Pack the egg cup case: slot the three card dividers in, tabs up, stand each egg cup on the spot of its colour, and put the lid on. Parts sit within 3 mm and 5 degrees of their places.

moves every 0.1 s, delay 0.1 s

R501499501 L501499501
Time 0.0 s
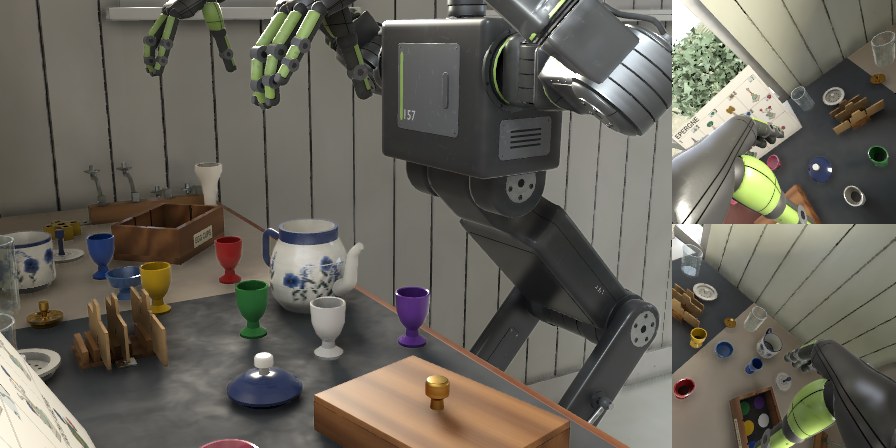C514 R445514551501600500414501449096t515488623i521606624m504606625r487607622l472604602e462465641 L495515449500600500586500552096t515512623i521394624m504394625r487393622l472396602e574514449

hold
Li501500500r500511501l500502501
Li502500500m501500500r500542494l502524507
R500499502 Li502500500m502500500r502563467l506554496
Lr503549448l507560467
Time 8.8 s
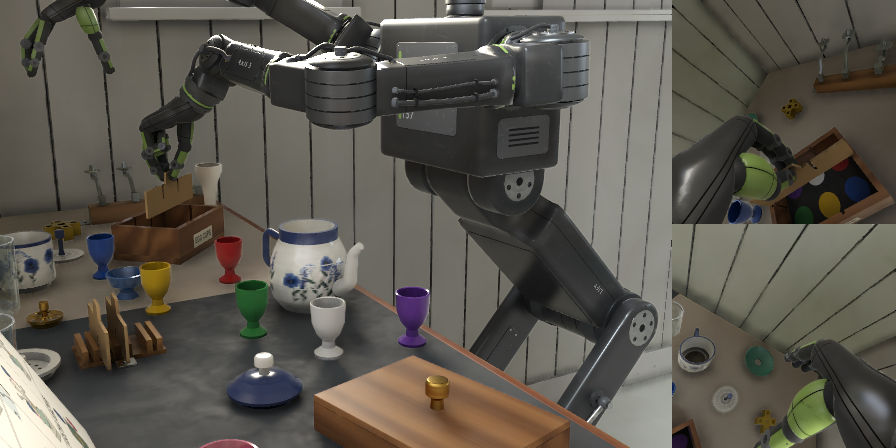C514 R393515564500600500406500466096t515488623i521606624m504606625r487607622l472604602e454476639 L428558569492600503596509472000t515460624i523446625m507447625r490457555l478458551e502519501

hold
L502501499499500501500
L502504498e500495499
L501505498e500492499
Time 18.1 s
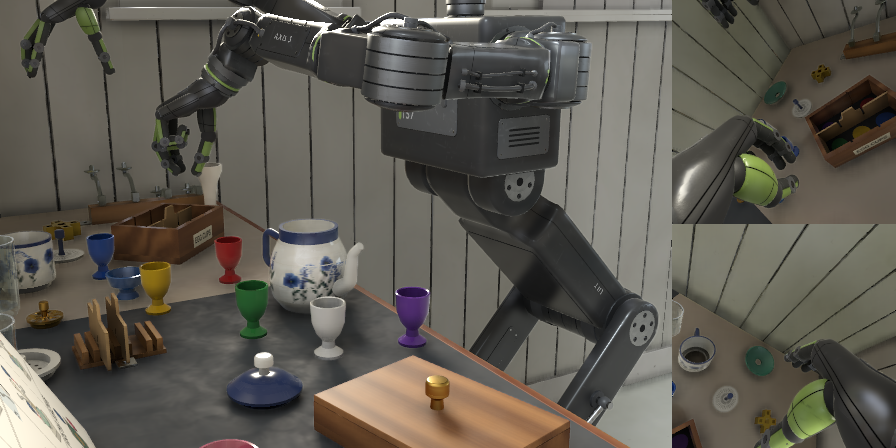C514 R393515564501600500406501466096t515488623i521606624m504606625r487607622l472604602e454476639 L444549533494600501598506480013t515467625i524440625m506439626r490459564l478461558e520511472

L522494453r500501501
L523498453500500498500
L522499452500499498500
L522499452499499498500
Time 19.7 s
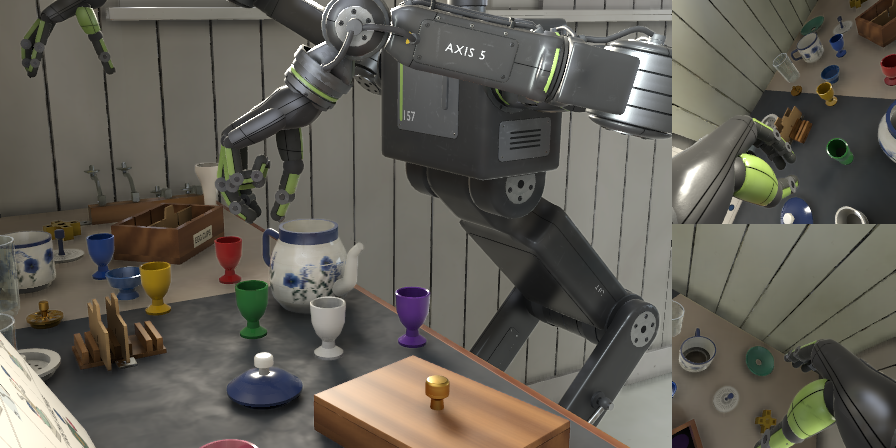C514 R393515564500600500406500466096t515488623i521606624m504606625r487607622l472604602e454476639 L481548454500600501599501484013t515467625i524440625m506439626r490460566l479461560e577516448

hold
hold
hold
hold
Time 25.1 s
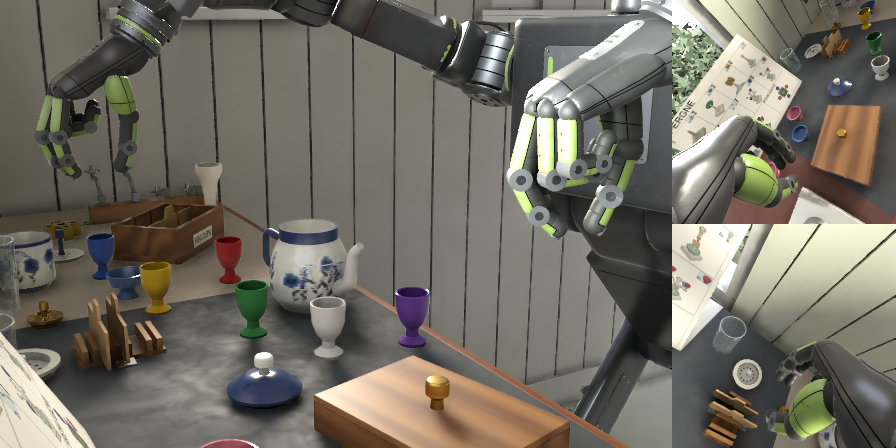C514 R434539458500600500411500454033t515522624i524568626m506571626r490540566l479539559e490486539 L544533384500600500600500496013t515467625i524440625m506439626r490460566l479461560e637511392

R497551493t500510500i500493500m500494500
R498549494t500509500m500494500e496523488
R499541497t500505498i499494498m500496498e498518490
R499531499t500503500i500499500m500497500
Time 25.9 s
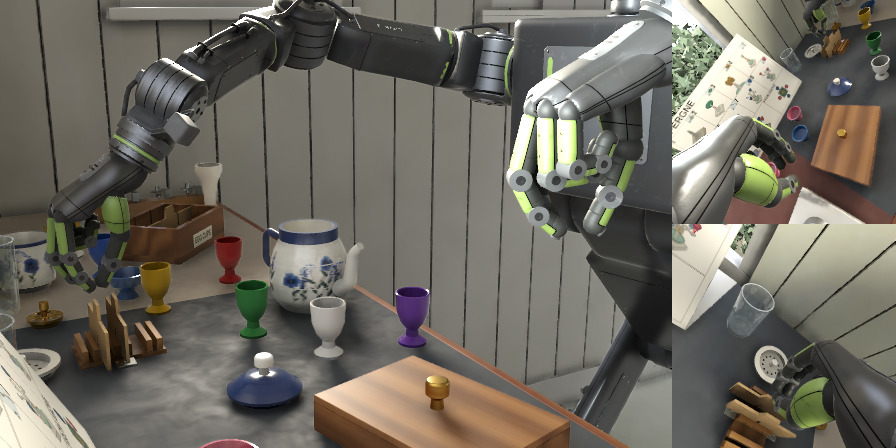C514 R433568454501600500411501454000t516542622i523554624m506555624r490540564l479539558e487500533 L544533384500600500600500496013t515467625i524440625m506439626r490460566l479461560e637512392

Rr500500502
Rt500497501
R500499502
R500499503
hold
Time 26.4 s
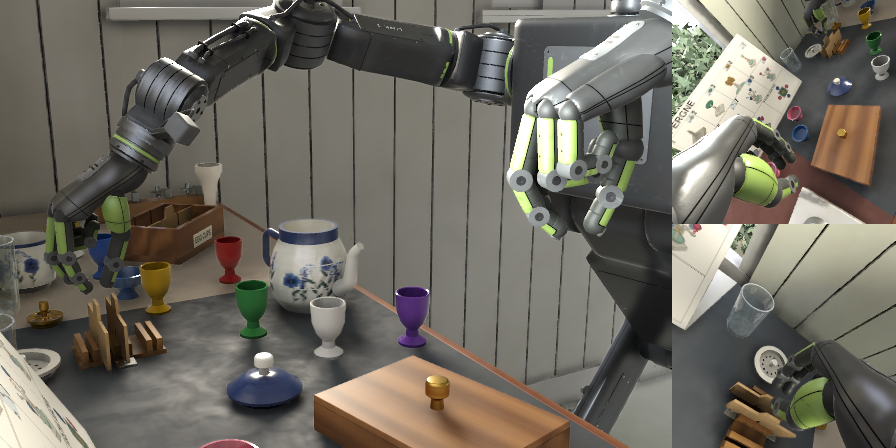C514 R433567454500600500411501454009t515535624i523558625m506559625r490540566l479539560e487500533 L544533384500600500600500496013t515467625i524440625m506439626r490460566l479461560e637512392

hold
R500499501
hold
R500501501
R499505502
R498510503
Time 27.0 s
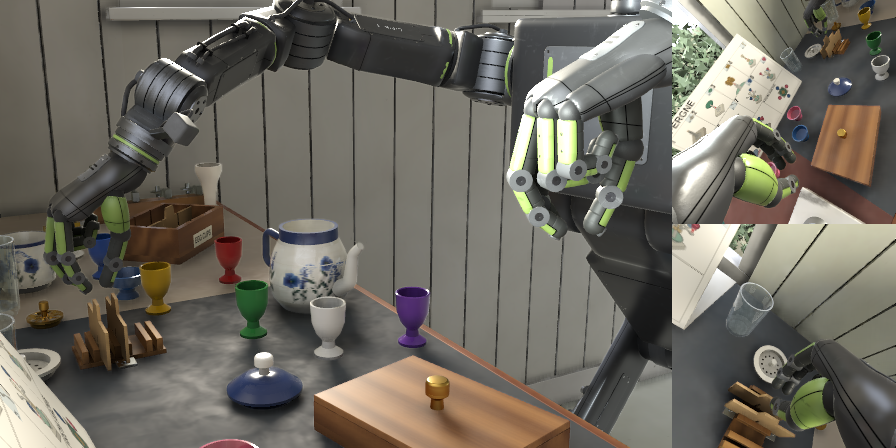C514 R433568454501600500411501454009t515535624i523558625m506559625r490540566l479539560e487501534 L544533384500600500600500496013t515467625i524440625m506439626r490460566l479461560e637512392

R499512502
R500511502
R501509501
R501506501
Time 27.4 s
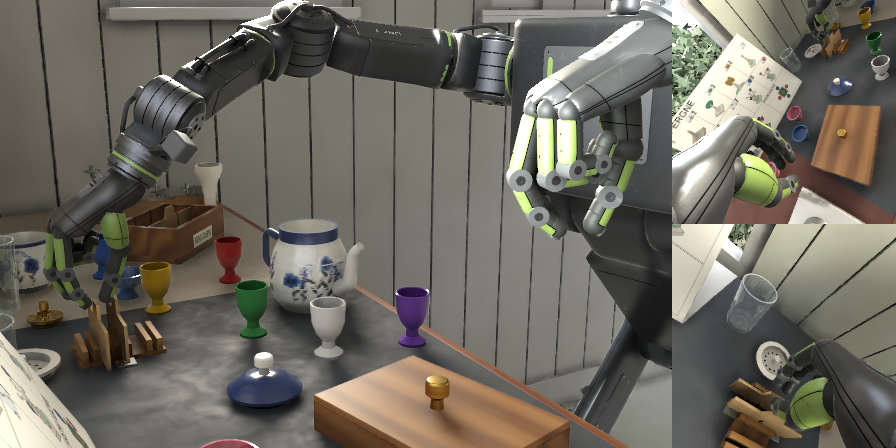C514 R432573455501600500411501454009t515535624i523558625m506559625r490540566l479539560e487503533 L544533384500600500600500496013t515467625i524440625m506439626r490460566l479461560e637512392

hold
hold
hold
R501499502t500505500i500496500m500496500
R502499502
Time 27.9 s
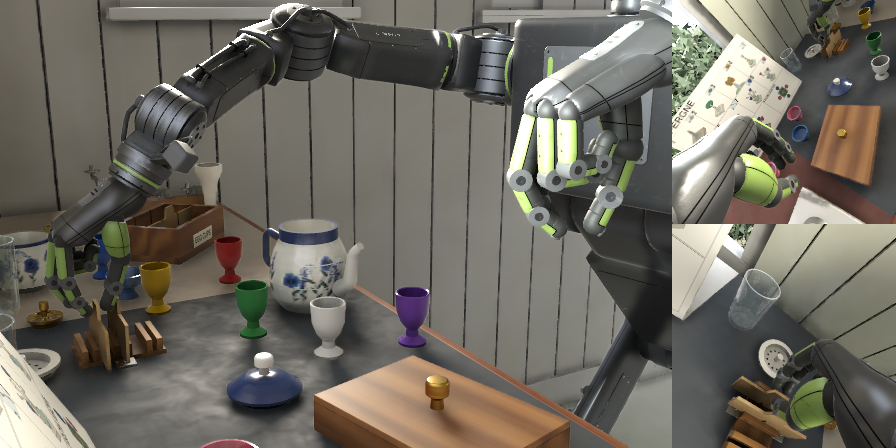C514 R432575455501600500411501454009t515535624i523558625m506559625r490540566l479539560e487504533 L544533384500600500600500496013t515467625i524440625m506439626r490460566l479461560e637512392

Ri500495500m500496500
R501498502t500504500i500495500m500496500
R500492502t500499500i500500499m500498500
R500485501t501507497i499497498m500498498r500500499l500500499
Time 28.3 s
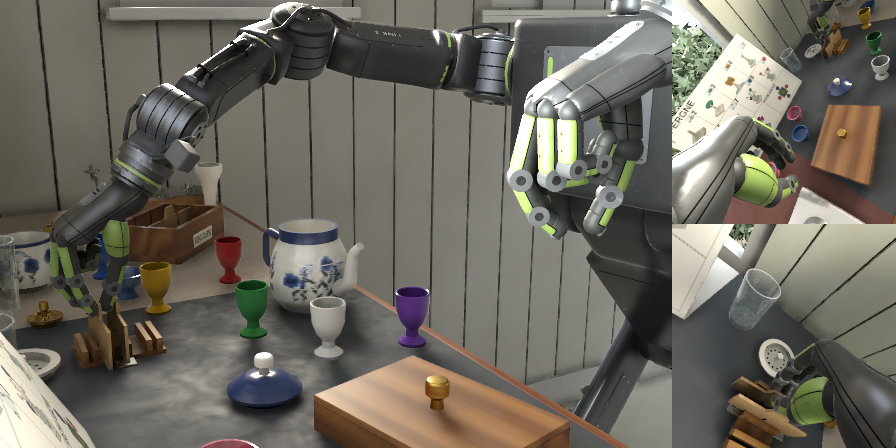C514 R433574455501600500411501454001t515538625i524554626m506554626r490540566l479539560e487504533 L544533384500600500600500496013t515467625i524440625m506439626r490460566l479461560e637512392

R501475501t502515495i498495498m500495497r500500497l501500497
R501469501t502519492i498492497m499493496e503485501
R501469502t502517493i498491496r500500497l501501497e503485501
R501473502i498490496m499492496r500500497e502489500
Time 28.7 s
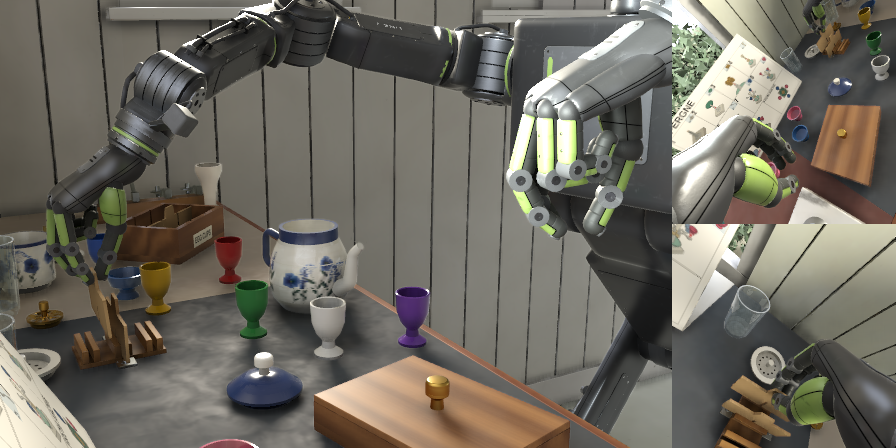C514 R432564455500600500411500454000t515541624i523554625m506554625r490540563l479539557e487500535 L544533384500600500600500496013t515467625i524440625m506439626r490460566l479461560e637512392

R501485501m500492496r500500497l500500498
R500494501r500500497l500500498
hold
Rr500501497l500501498
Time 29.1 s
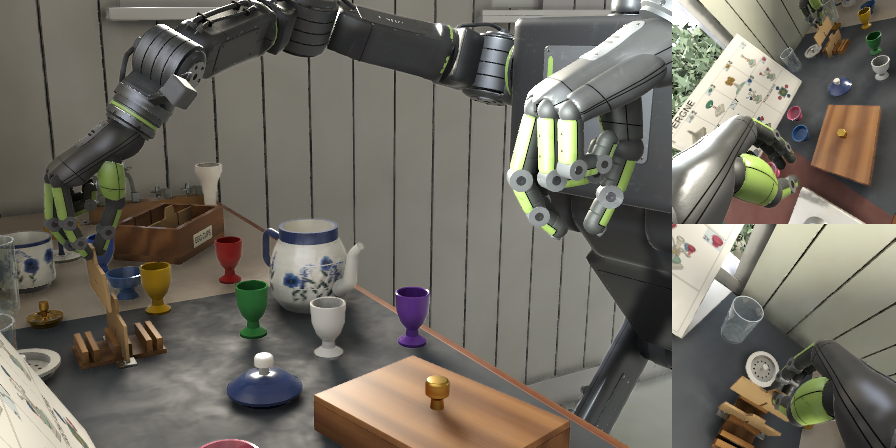C514 R433558455500600500411501454000t515540624i523554625m506554625r490540560l479540554e488496535 L544533384500600500600500496013t515467625i524440625m506439626r490460566l479461560e637511392

R500498503
R500489511500499500500
R501480521500497500500t501516494r500501499l500501498
R501481536499495501500
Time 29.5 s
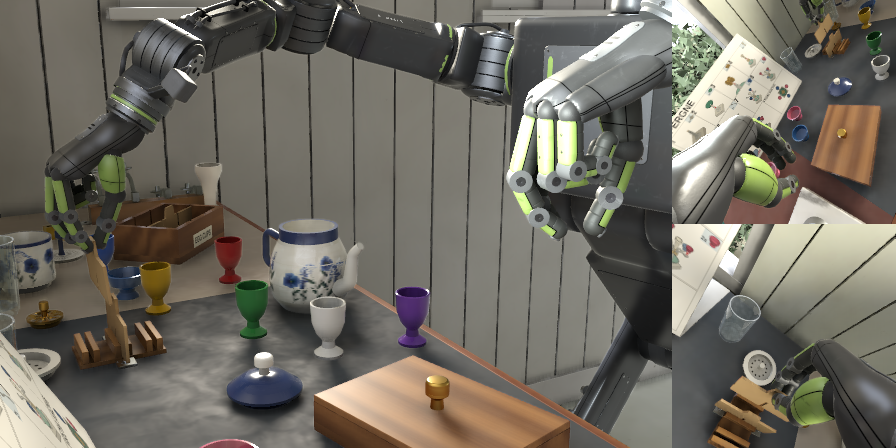C514 R432555458500600500412501453000t515540624i523554625m506554625r490541558l478541552e487495537 L544533384500600500600500496013t515467625i524440625m506439626r490460566l479461560e637511392

R500487548499492501500
R499493554499490500500r499501499e498498556 L500498502
R500497554499489500500e502502556
R500499554499488500500e504508554
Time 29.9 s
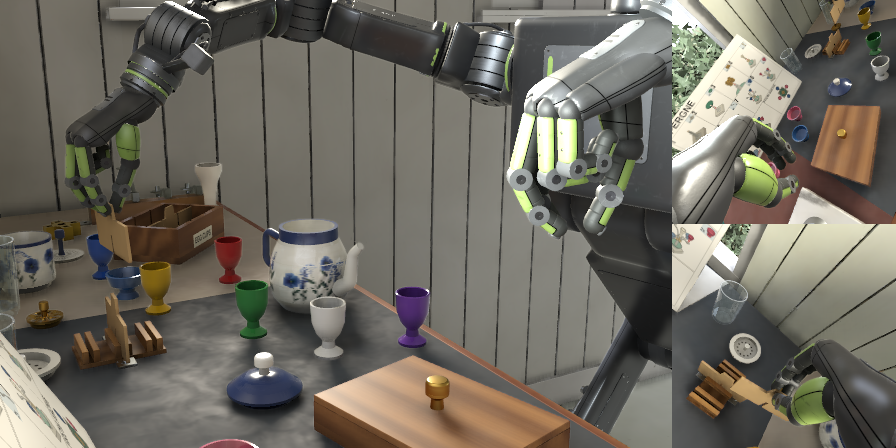C514 R432551475499600499417499444000t515540624i523553625m506554625r490542557l478541551e486492558 L544533384500600500600500496013t515467625i524440625m506439626r490460566l479461560e637511392

R500500554499488500500e507513553
R500499553499489501500e509515548
R501500554500489501500e513517547
R501499554499488500500e515517543
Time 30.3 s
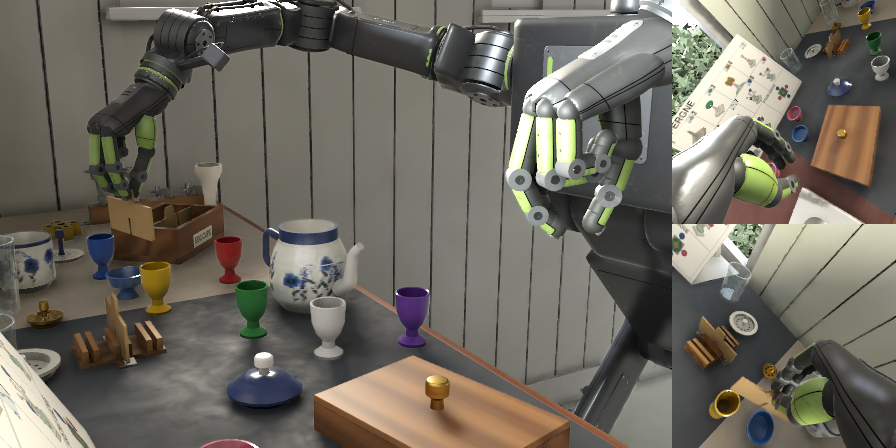C514 R431551501498600497430497429000t515540624i523553625m506554625r490542556l478541551e489497582 L544533384500600500600500496013t515467625i524440625m506439626r490460566l479461560e637511392

R500499554499488500500
R500499553500488500500
R500500553500489500500
R500500553499489501500
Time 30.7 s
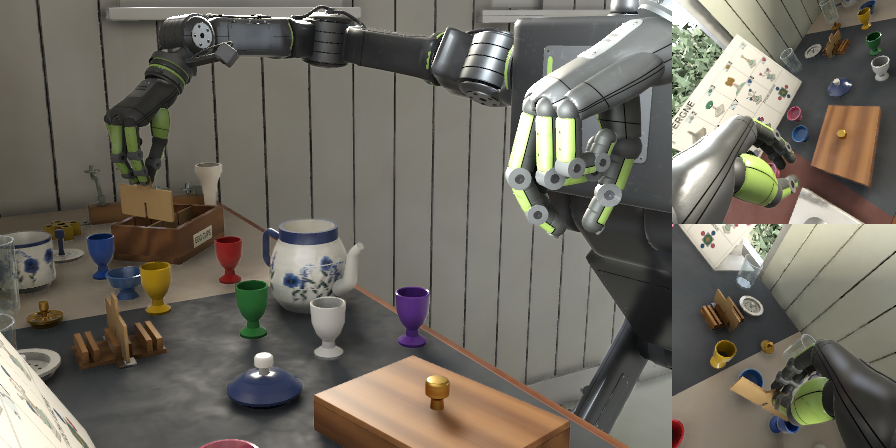C514 R431551524499600495443496418000t515540624i523553625m506554625r490542556l478541551e496505600 L544533384500600500600500496013t515467625i524440625m506439626r490460566l479461560e637511392

R501499554499488501500
R501499554500488501500
R500499553500488501500
R500499553499488501500
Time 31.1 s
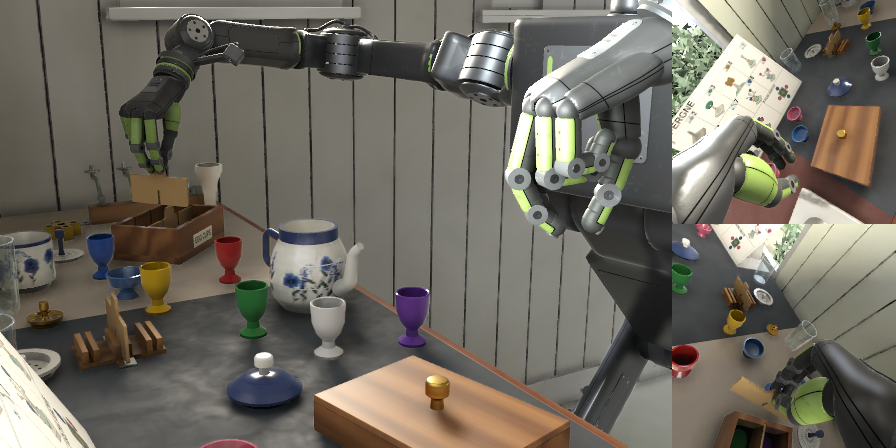C514 R430551548498600494458493410000t515540624i523553625m506554625r490542556l478541551e503511610 L543533384500600500600500496013t515467625i524440625m506439626r490460566l479461560e636511392

R501499552499489501500
R501500551500492500500
R501502547500494500500
R501510531
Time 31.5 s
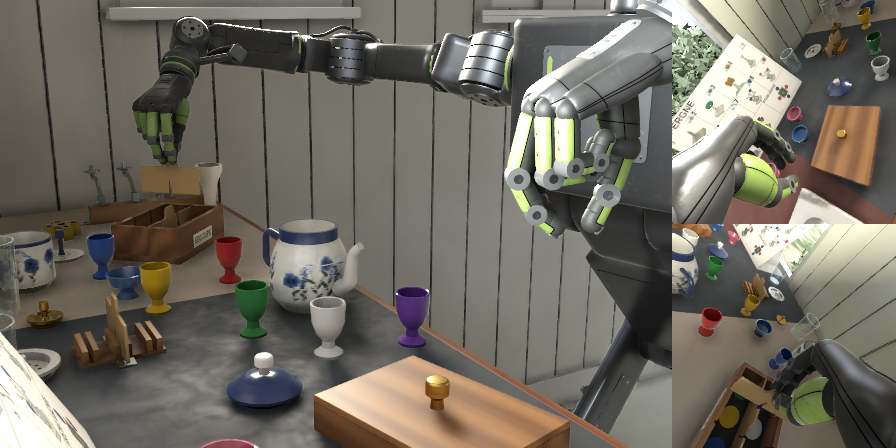C514 R430551570499600492471492405000t515540624i523553625m506554625r490542556l478541551e506514614 L543533384500600500600500496013t515467625i524440625m506439626r490460566l479461560e636511392

R501517512
R501512502
R501503500
hold
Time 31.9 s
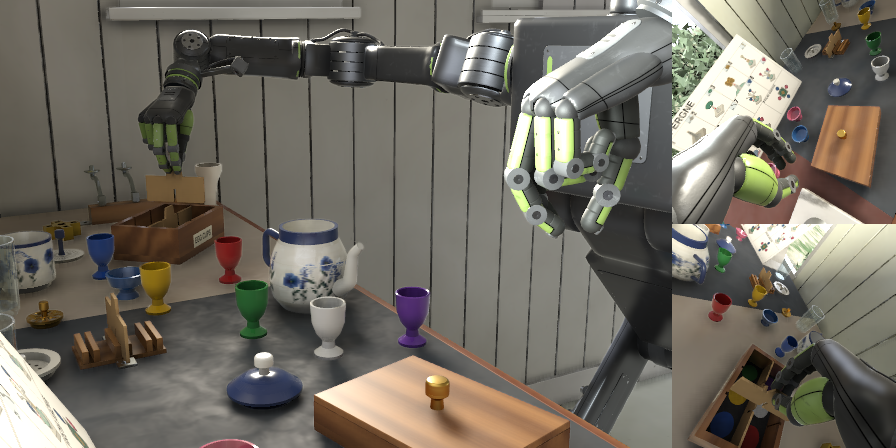C514 R430557576499600492473492404000t515540624i523553625m506554625r490542556l478541551e507515615 L543533384500600500600500496013t515467625i524440625m506439626r490460566l479461560e636511392

hold
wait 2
R502498498
hold
hold
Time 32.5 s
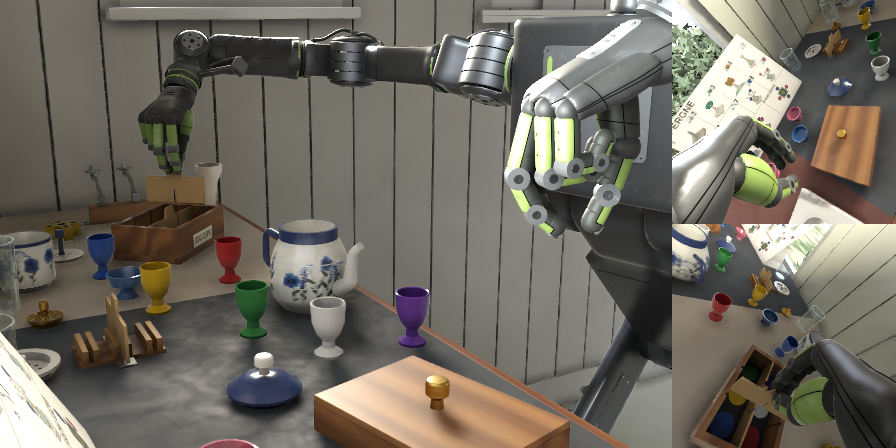C514 R430557575499600492473492404000t515540624i523553625m506554625r490542556l478541551e507515615 L543533384500600500600500496013t515467625i524440625m506439626r490460566l479461560e636511392

hold
R501505501501500501500
R501511503
R501510502501501500500
R501507500
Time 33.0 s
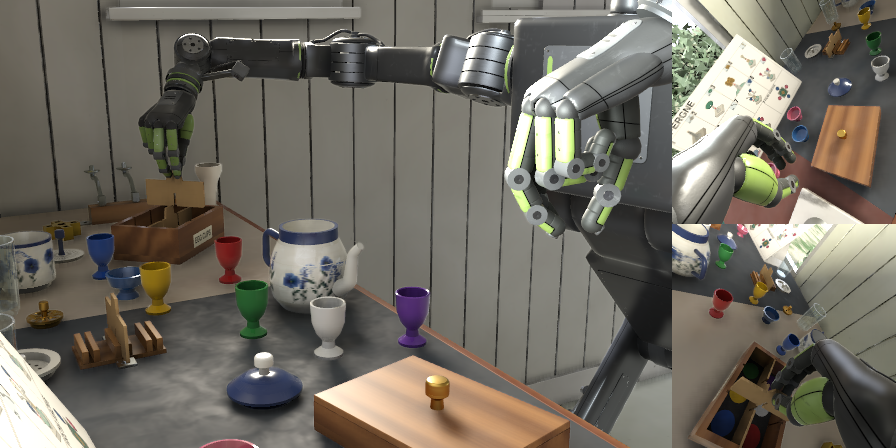C514 R430559576498600493473492404000t515540624i523553625m506554625r490542556l478541551e507515615 L543533384500600500600500496013t515467625i524440625m506439626r490460566l479461560e636511392

R501504498
R501502498
hold
hold
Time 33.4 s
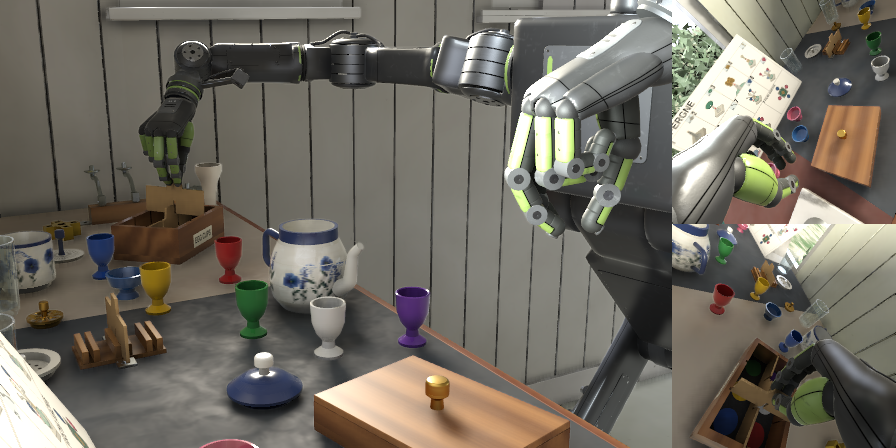C514 R430562576498600493472493404000t515540624i523553625m506554624r490542556l478541551e507515615 L543533384500600500600500496013t515467625i524440625m506439626r490460566l479461560e636511392

hold
R501499500
hold
R501500500
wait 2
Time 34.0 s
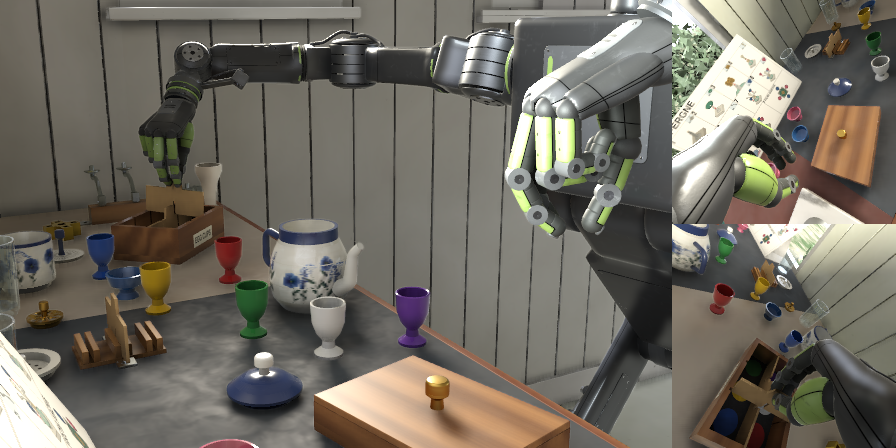C514 R430562576498600493472493404000t515540624i523554625m506554624r490542556l478541551e507515615 L543533384500600500600500496013t515467625i524440625m506439626r490460566l479461560e636511392

hold
R503498501501500503500
R506497501502501505500
R506496501502502505500
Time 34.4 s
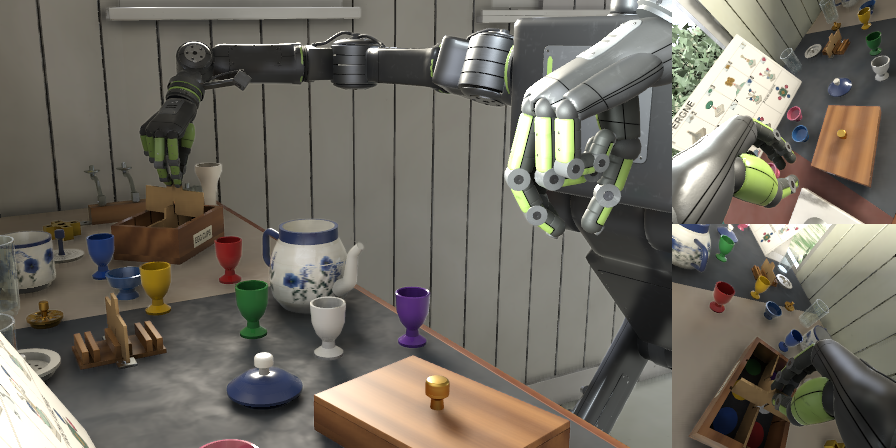C514 R430562576495600494472493404000t515540624i523553625m506554624r490542556l478541551e508516616 L543533384500600500600500496013t515467625i524440625m506439626r490460566l479461560e636511392

R504496500501501504500
hold
hold
hold
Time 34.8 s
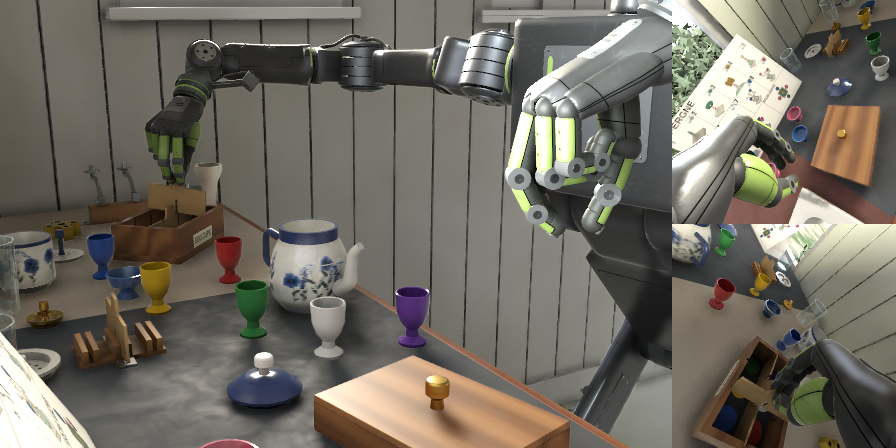C514 R431562576491599496471493405000t515540624i523553625m506554624r490542556l478541551e512517619 L543533384500600500600500496013t515467625i524440625m506439626r490460566l479461560e636511392

R500499500499499498500
R500500500499499496500
R500500501499501496500
R500499501499503498500
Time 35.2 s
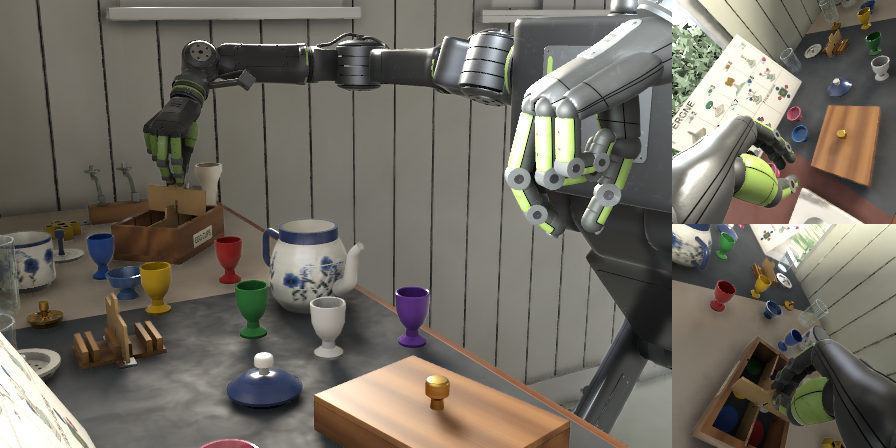C514 R431562576495600495471493404000t515540624i523553625m506554624r490542556l478541551e510517617 L543533384500600500600500496013t515467625i524440625m506439626r490460566l479461560e636511392

R500499499500498499500
R500499497500492499500
R500499498500495498500
R500500501500502498500
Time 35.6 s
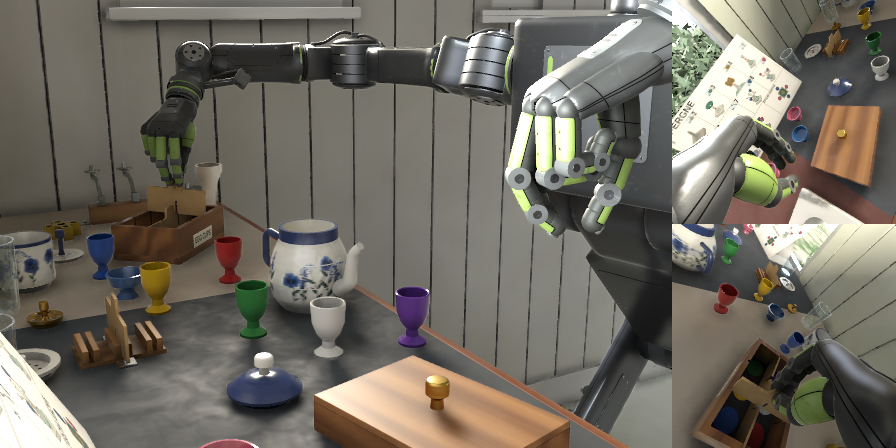C514 R430562576497600494476493403000t515540624i523554625m506554624r490542556l478541551e508516615 L543533384500600500600500496013t515467625i524440625m506439626r490460566l479461560e636511392

R501499501499503498500
R501499501
R500499500500500499500
hold
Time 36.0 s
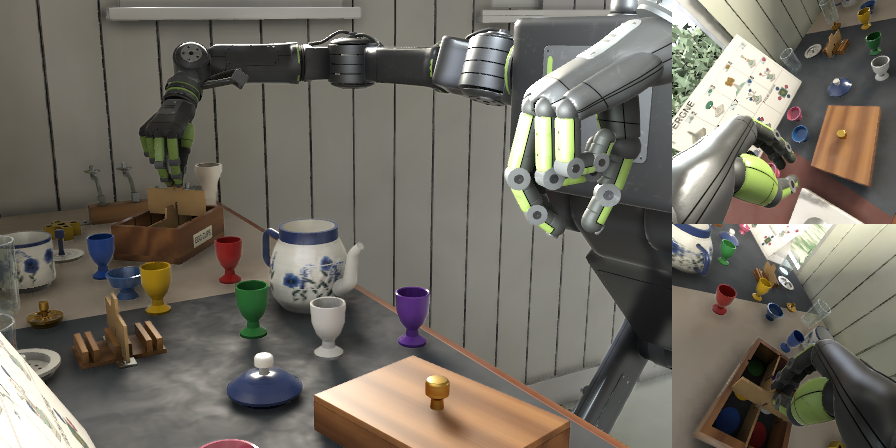C514 R430563576500600493473493404000t515540624i523553625m506554624r490542556l478541551e507515615 L543533384500600500600500496013t515467625i524440625m506439626r490460566l479461560e636511392

hold
hold
R501502500499500501500t502520492i498489496m499491496r500501500
R501506501t504528486i497485493m499487493
